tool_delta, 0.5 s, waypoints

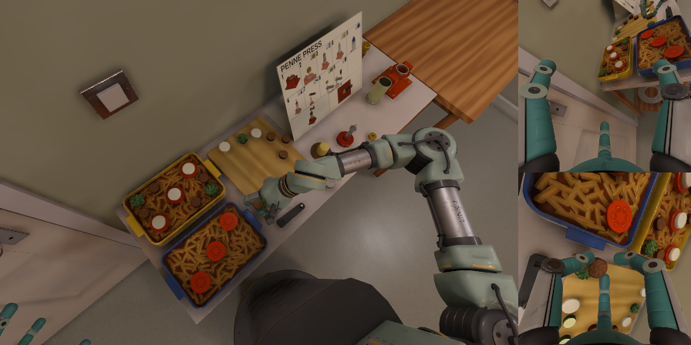R 43 748 204, -48 88 -6, -54 -25 80, 35, tips 0 -26 147, 21 12 145, -23 13 146. L -370 593 -92, 35 34 87, 91 9 -41, 142, tips 0 82 147, 71 -41 147, -71 -41 147. Base. Camera 840, 7 92 38, 100 -7 0

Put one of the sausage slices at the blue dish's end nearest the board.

R566455532515507470497t500501499i500500500m501498499 L500500500500500500500 B499499500
